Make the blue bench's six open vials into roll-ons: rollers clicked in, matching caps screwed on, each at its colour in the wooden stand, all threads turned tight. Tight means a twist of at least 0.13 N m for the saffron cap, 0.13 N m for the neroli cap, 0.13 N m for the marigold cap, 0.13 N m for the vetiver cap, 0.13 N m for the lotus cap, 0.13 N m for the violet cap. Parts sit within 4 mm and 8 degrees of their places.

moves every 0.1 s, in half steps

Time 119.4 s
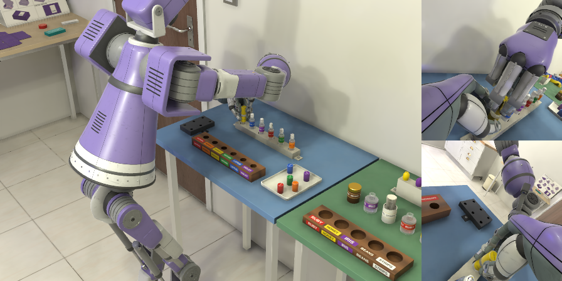C531 R521744715500600500417500555012t515534624i524560625m506562625r490540562e535682635 L520754717525553419404501471014t515466625i523438625m506437626r490457556e417705731

R501500498500578497500t501516495e542482439
R500500500500586500500t502518493i498492497m499488495r500500497
R498500499502582501500t502521492i498491497
R497500497502576501500t502522491i498490496m499487494r500501497e518480471
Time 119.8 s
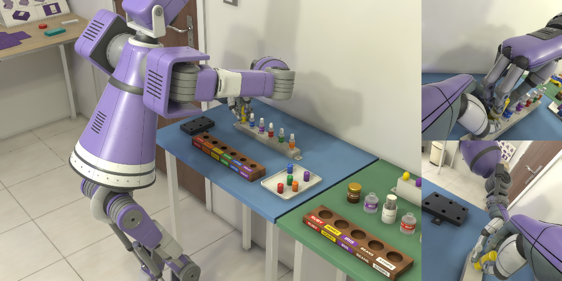C531 R521744715501600499460501592012t515534624i524560625m506562625r490540559e542677625 L520754717525553419404501471014t515466625i523438625m506437626r490457556e417705731

R497500497502574501500e507516475
R498502499502578501500t502521492m499486494r500501498e495552478
R500500500501586498500
R502500501501592498500
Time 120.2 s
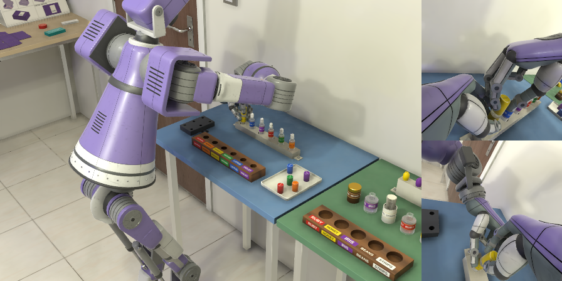C531 R520744715501600499516500599011t514534624i524559624m505562625r490541557e542683621 L520754716525553419404501471014t515466625i523438625m506437626r490457556e417705731

R502500501501592498500r500501499
R500500500501588498500
R500498500501566498500
R500498500500534500500t502514495i499494498m501490496r500501499
